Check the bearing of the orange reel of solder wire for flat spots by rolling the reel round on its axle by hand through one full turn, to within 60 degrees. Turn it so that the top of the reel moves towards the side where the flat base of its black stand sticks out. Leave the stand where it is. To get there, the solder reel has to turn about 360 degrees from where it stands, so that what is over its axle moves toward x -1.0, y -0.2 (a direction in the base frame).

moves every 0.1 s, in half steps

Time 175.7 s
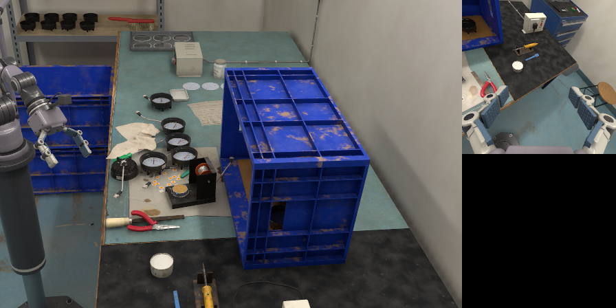C535 R408700526558561446451472417106

R500500500500500500460
R509504508510500498460
R524510521524498494460
R542516536534492495460
R558522549541486501460
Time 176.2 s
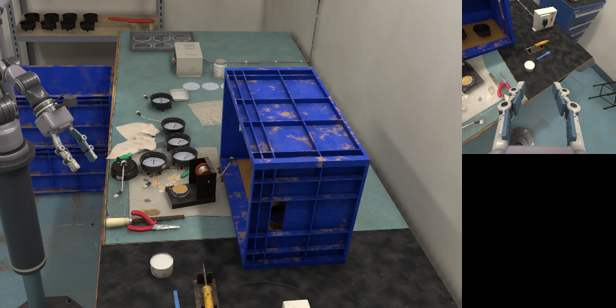C535 R414703531561568460454490412050

R568526559539478510460
R574528564531472516460
R576530568523468520481
R576532568516466521500
R576534565510464522500
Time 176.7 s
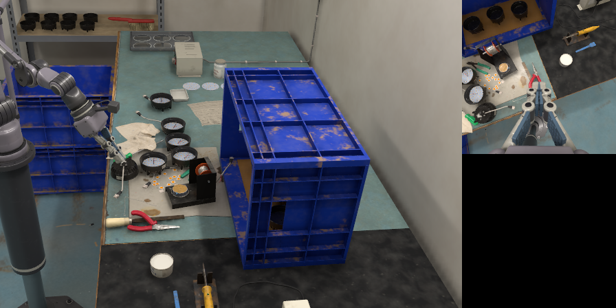C535 R435711549554584494480505402000

R574534564506464521500
R574534564503466518500
R574534564500468516500
R574536564498470514500
R574536561497472513500
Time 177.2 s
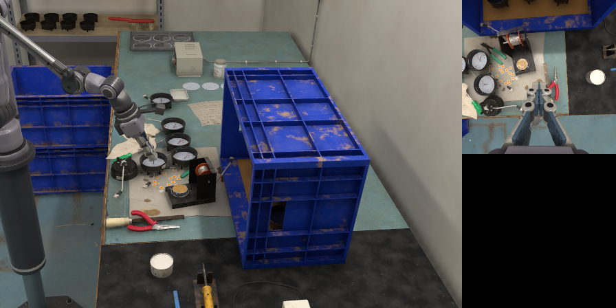C535 R453719565540591507506505400000

R574540561495474509500
R574542561495476506500
R567540557496478505500
R558536549496482502500
R548530539497488500500
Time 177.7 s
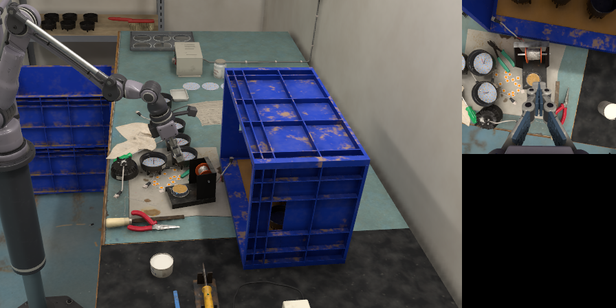C535 R473731582532594510529501404000

R535524527497492500500
R518514516498494499500
R506504505
hold
R500500500
R500500500
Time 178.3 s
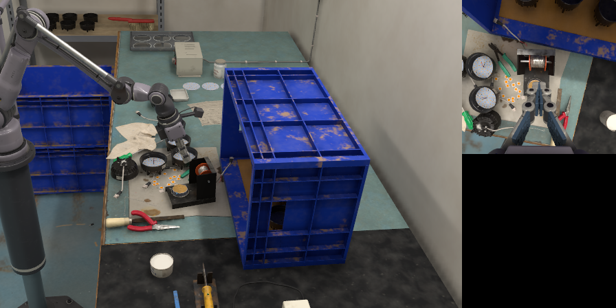C535 R476734585532594511532500405000

R512504505
R531508513
R546518521
R551530523
R543538518
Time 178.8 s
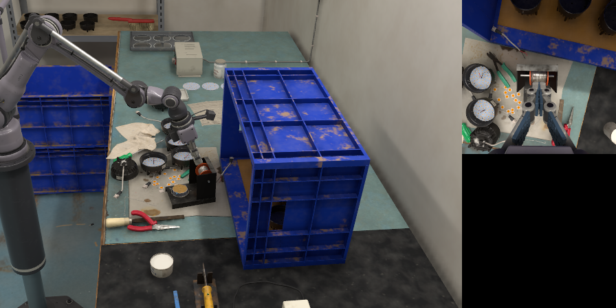C535 R486739589532594511532500405000

R531540510500502500500
R518532507
R509522505
R498514499
R488508495
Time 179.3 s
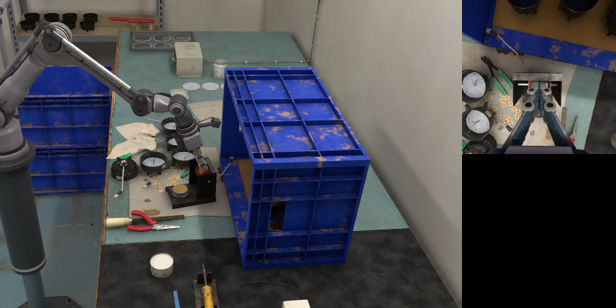C535 R489745590532594510531500405000

R482510493
R480514493
R482514493
R487518494
R490508497
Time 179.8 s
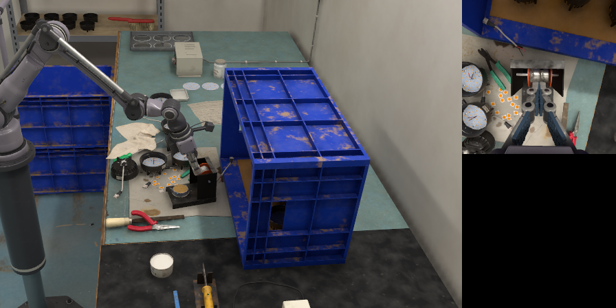C535 R484748589532594510531500405000

R491492498
R500480500
R513478503
R523484507
R528492508
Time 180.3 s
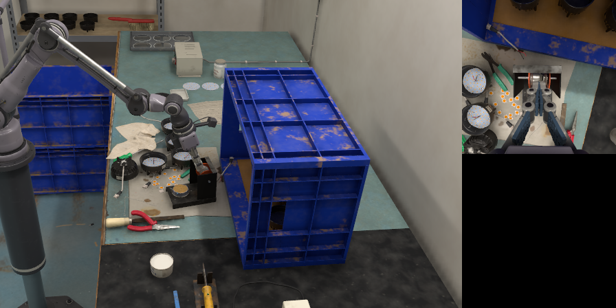C535 R487744589532594510531500405000

R523502507
R513510506
R502512501
R490510497
R481510494
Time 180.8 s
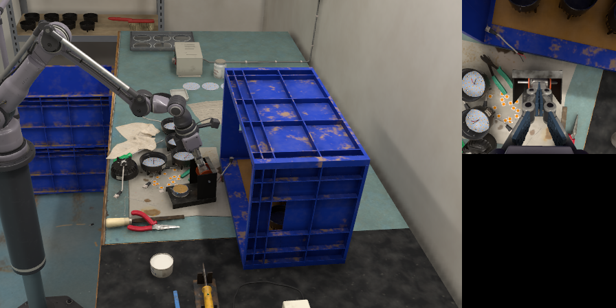C535 R488745590532594510531500405000

R480512493
R481514494
R485516495
R488508495
R491492498
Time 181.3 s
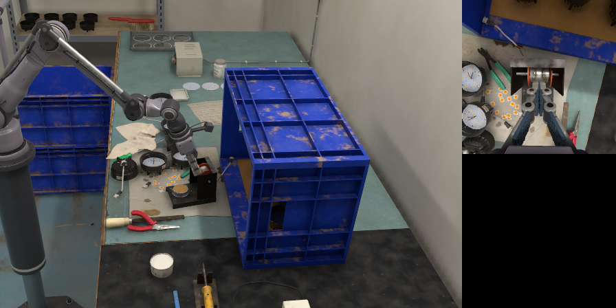C535 R484748589532594510531500405000

R500480500
R513478503
R523484507
R529492509
R523502507
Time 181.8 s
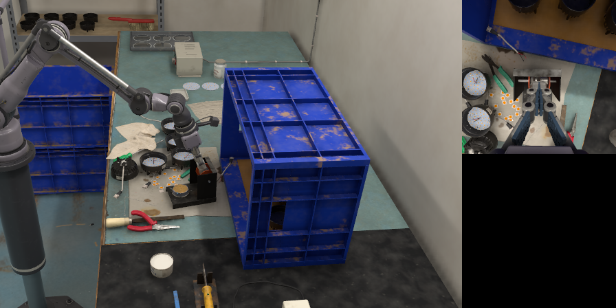C535 R489744590532594510531500405000

R513510506
R500512500
R490510497
R482510493
R480512493
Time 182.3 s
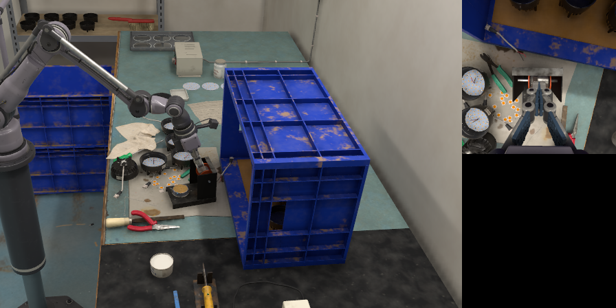C535 R487746589532594511531500405000

R481514494
R485516495
R488508495
R493492496
R500482500
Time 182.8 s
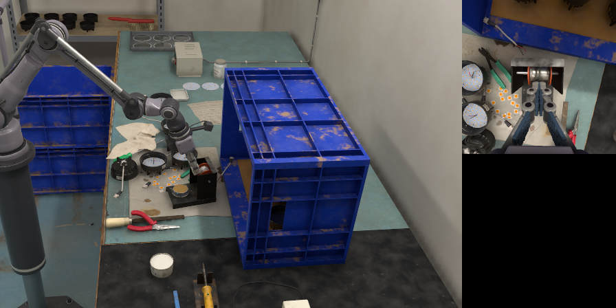C535 R484746588532594510531500405000

R513478503
R523484507
R529492509
R523502510
R513510506
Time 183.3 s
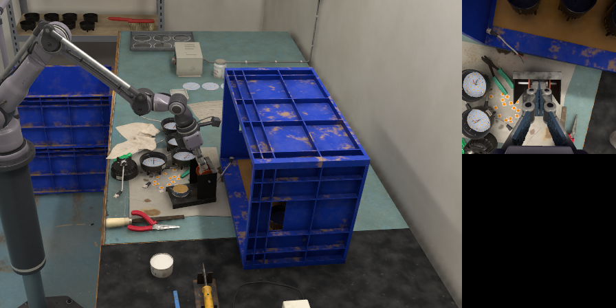C535 R489744590532594510531500405000

R500512500
R488510495
R484510494
R484510494
R488510495
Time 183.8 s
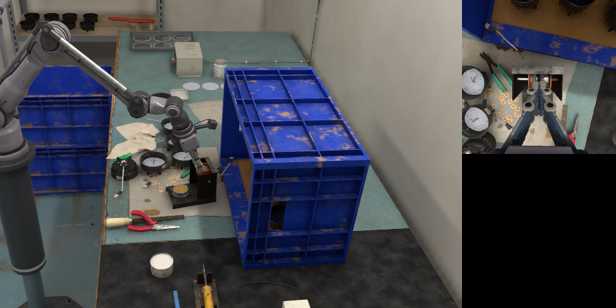C535 R486746589532594511531500405000

R490510497
R493510496
hold
hold
hold
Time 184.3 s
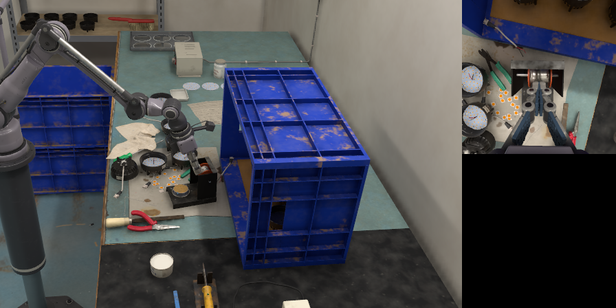C535 R485747589532594510531500405000

hold
R496490499
R488478495
R478462492
R469448490
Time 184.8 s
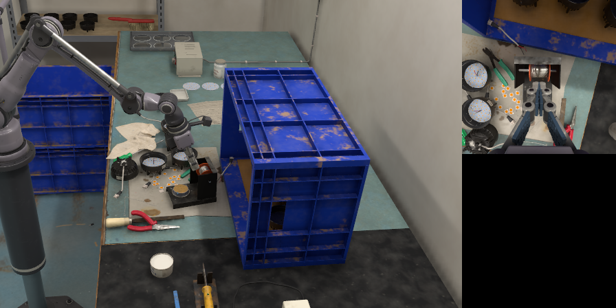C535 R482743588532594510531500405000

R465436488
R464430487500500500540
R464426487500500500540
R464428487500500500540
R467436490500500500540
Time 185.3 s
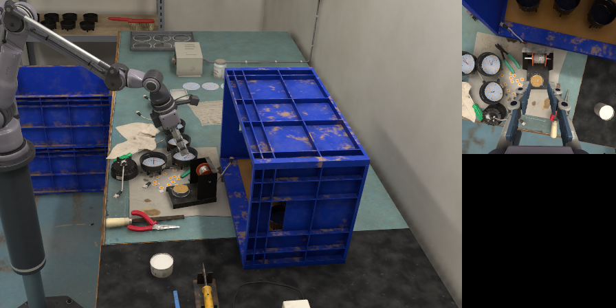C535 R472722584532594510531500405046

R474448491500500500540
R485470495500500500540
R496490499500500500540
R502500501500500500523
hold
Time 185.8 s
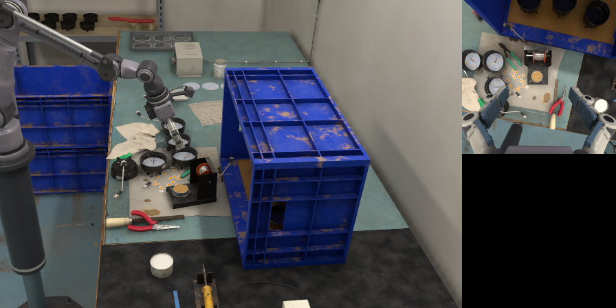C535 R469716583532594510531500405106

hold
hold
hold
hold
hold
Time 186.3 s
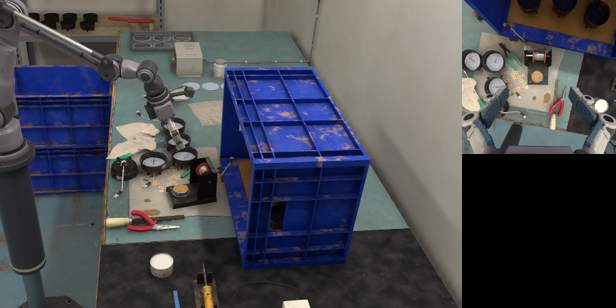C535 R469717583532594510531500405106

hold
hold
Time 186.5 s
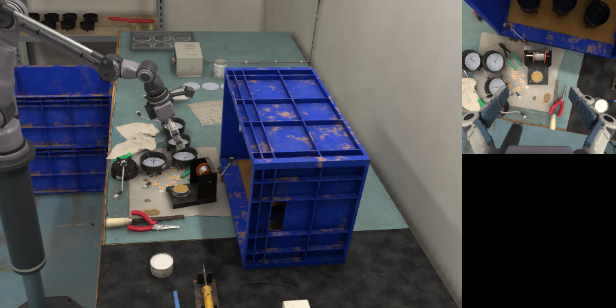C535 R469717583532594510531500405106

hold
hold
hold
hold
hold
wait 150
done
